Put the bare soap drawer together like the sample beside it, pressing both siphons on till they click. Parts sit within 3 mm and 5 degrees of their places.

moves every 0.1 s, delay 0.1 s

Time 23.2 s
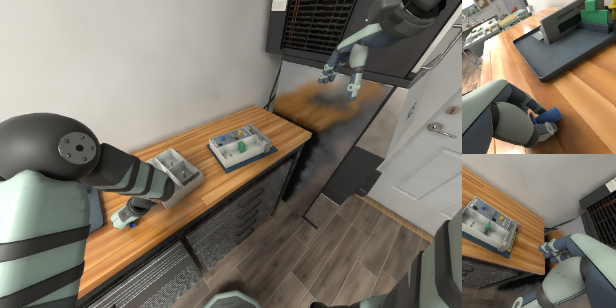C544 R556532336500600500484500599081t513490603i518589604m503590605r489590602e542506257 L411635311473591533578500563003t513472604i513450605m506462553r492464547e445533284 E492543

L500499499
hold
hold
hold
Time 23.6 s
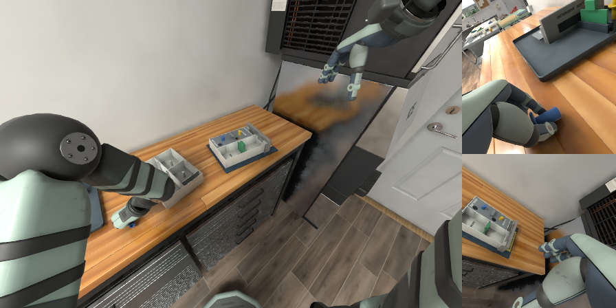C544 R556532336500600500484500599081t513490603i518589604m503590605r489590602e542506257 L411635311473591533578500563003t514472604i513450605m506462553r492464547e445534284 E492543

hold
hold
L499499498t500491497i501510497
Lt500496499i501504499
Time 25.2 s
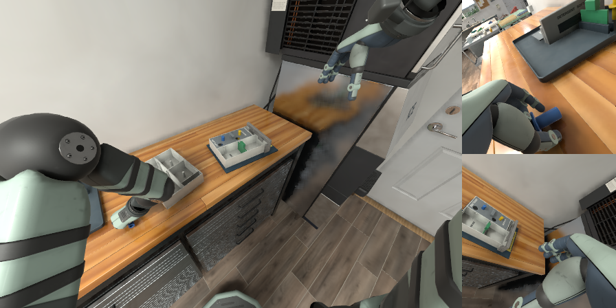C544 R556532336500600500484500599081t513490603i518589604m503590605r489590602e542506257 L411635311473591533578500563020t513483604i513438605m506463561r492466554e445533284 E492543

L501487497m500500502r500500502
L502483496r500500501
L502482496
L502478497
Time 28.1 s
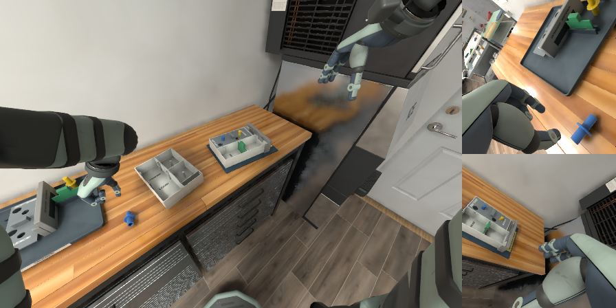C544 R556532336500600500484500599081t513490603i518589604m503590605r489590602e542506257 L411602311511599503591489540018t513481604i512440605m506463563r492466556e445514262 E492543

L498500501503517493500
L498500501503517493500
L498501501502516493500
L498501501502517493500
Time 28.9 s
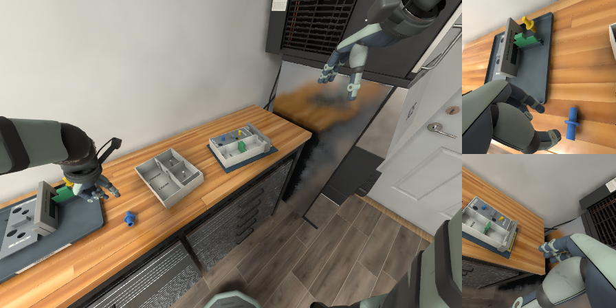C544 R556532336500600500484500599081t513490603i518589604m503590605r489590602e542506257 L410602313531595499595469492018t513482604i512440605m506463563r492466556e433511252 E492543

L499500502502517492500
L498500502503517493500
L498501502503516493500
L499501501502516493500
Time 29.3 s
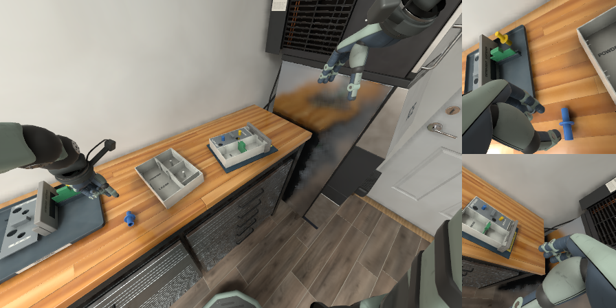C544 R556532336500600500484500599081t513490603i518589604m503590605r489590602e542506257 L410603314542590492583458464018t513482604i512440605m506463563r492466556e423512247 E492543

L499500501503517493500
L499500502503517493500
L499501502502516493500
L499501502502516492500
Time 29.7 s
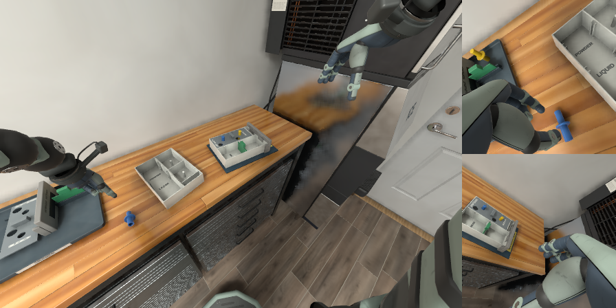C544 R556532336500600500484500599081t513490603i518589604m503590605r489590602e542506257 L409603315548587485569453445018t513482604i512440605m506463563r492466556e418513245 E492543

L499501502503517492500
L500501502503517493500
L500501502503517493500
L500500502503516493500
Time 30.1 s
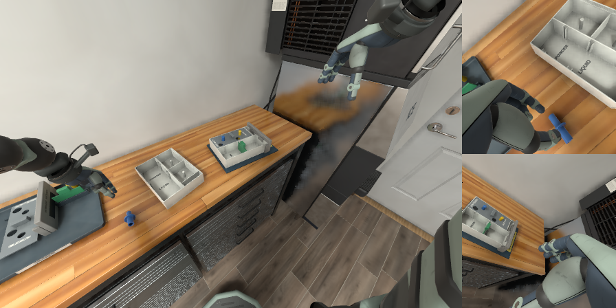C544 R556532336500600500484500599081t513490603i518589604m503590605r489590602e542506257 L409603316552581474543448426018t513482604i512440605m506463563r492466556e409518246 E492543

L500501501502516493500
L500501501502517493500
L500501502503517493500
L500500502503516493500
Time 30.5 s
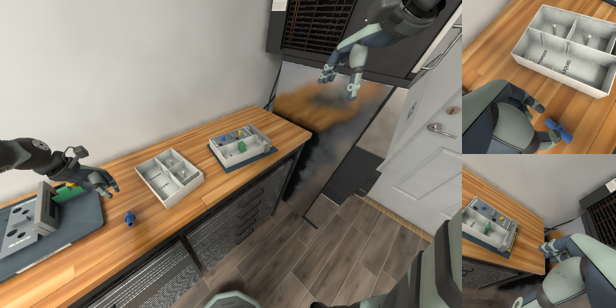C544 R556532336500600500484500599081t513490603i518589604m503590605r489590602e542506257 L408604317552577463517448416018t513482604i512440605m506463563r492466556e404523248 E492543

L501500501503516492500
L501501501503517492500
L500501502502517493500
L501501502502517493500
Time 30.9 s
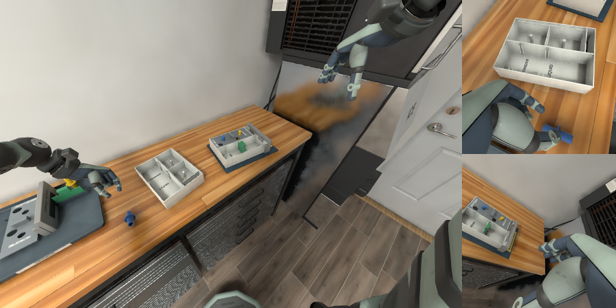C544 R556532336500600500484500599081t513490603i518589604m503590605r489590602e543506257 L408604317550573454493451413018t513482604i512440605m506463563r492466556e401527251 E492543

L501501501503516493500
L501501501503516493500
L501500501503517493500
L501500501503517493500
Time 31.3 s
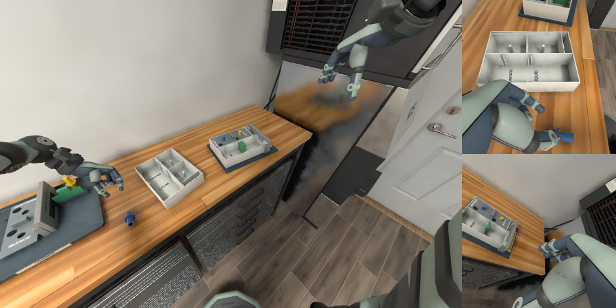C544 R556532336500600500484500599081t513490603i518589604m503590605r489590602e543506257 L408605318544570443462457418018t513482604i512440605m506463563r492466556e397536258 E492543

L501501501502516493500
L501501501502516493500
L502501501503517493500
L502501501503517493500
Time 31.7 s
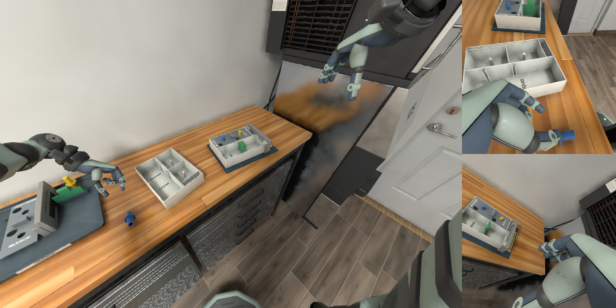C544 R556532336500600500484500599081t513490603i518589604m503590605r489590602e543506257 L407606319536568436441464428018t513482604i512440605m506463563r492466556e396542263 E492543

L502500500502516493500
L501501500502516493500
L500508502502511495500
L499516504501505498500
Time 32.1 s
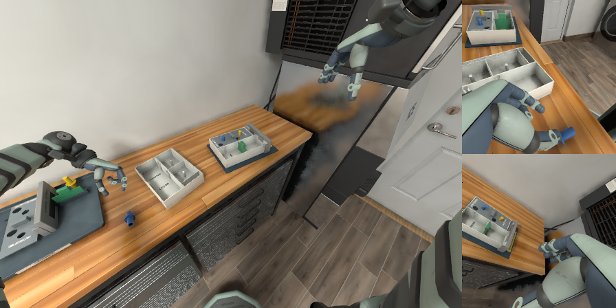C544 R556532336500600500484500599081t513490603i518589604m503590605r489590602e542506256 L407607319527567431422474444018t513482604i512440605m506463563r492466556e395551269 E492543

L500521503
L501524500
L501525499
L501525498
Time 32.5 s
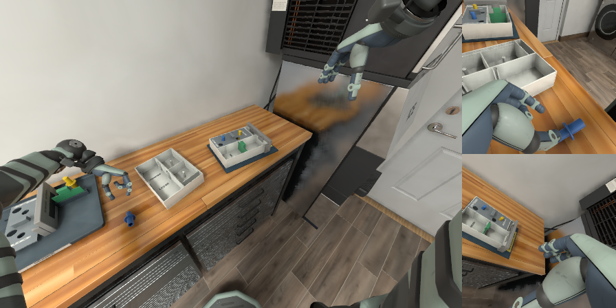C544 R556532336500600500484500599081t513490603i518589604m503590605r489590602e542506256 L406618321526567431420475446018t513482604i512440605m506463563r492466556e395560273 E492543

L502524498
L502521499
L501513499
hold
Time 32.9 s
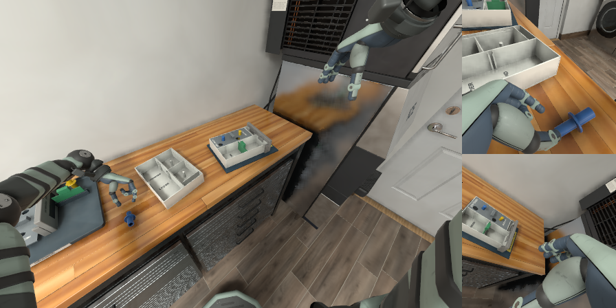C544 R556532336500600500484500599081t513490603i518589604m503590605r489590602e543506256 L407627321526567431420475446018t513482604i512440605m506463563r492466556e396564275 E492543

hold
hold
hold
hold
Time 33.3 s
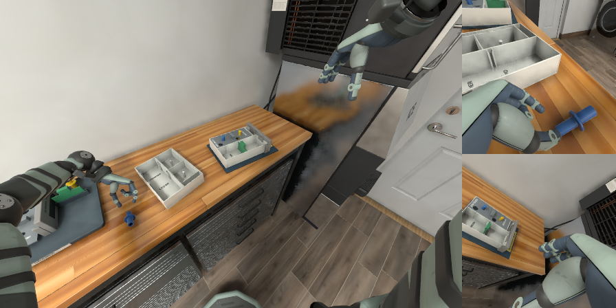C544 R556532336500600500484500599081t513490603i518589604m503590605r489590602e542506256 L406628321526567431420475446018t513482604i512440605m506463563r492466556e396565275 E492543

L502499499
L503499498
L503499498
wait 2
L503502493
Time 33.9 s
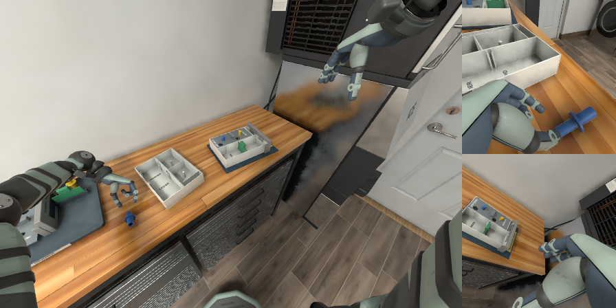C544 R556532336500600500484500599081t513490603i518589604m503590605r489590602e542506256 L407628321526567431420475446018t513482604i512440605m506463563r492466556e396565275 E492543

L504506488
L504507487499499499500
L505507488
L504506490
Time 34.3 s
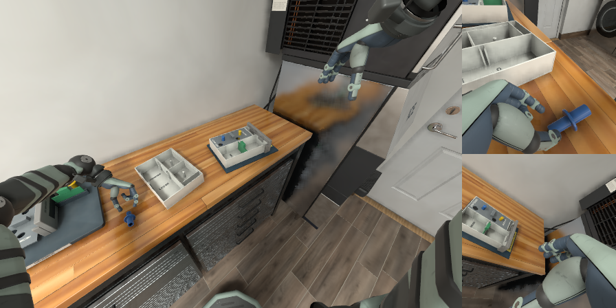C544 R556532336500600500484500599081t513490603i518589604m503590605r489590602e542506256 L408630317527566430420475445018t513482604i512440605m506463563r492466556e394562273 E492543

L503505492
L503504493
L504504494
L504504494
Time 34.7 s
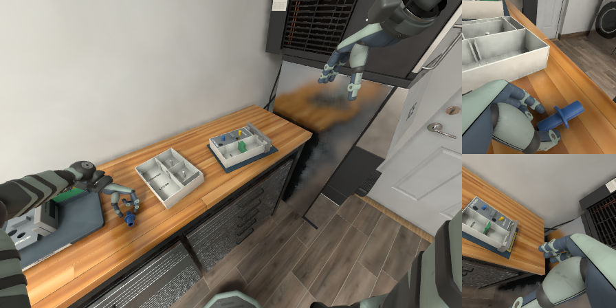C544 R556532336500600500484500599081t513490603i518589604m503590605r489590602e543506256 L409633314527566430420475445018t513482604i512440605m506463563r492466556e394561272 E492543

L503504494
L502502496
Li500499500
hold
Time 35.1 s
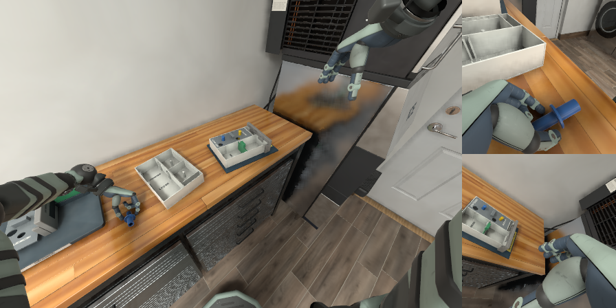C544 R556532336500600500484500599081t513490603i518589604m503590605r489590602e542506256 L410634312527567430420475445018t513482604i513440605m506463563r492466556e394561272 E492543

Lt500497500i500503500
Lt500495500i500504500
hold
Lt500496500i500504500
L501499498t500496500i500504500
